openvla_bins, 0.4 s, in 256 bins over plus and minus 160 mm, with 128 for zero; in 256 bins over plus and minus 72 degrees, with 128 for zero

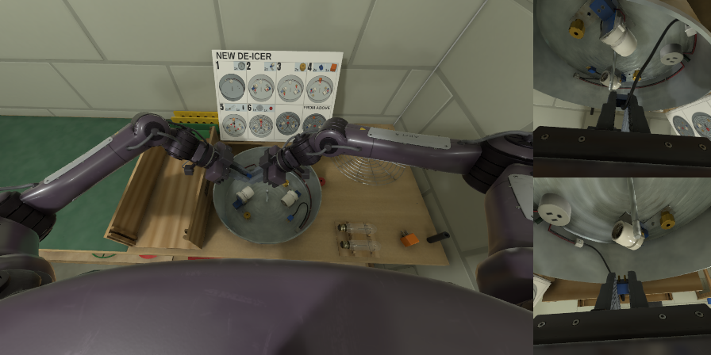R -44 0 635, -70 34 62, -4 86 -51, 16. L -68 -6 626, 71 38 60, 0 -85 53, 16. Base. Camera 682, 0 -51 -86

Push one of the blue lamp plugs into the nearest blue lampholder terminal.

130 127 126 128 128 128 64 128 128 128 128 128 128 0 128 128 128
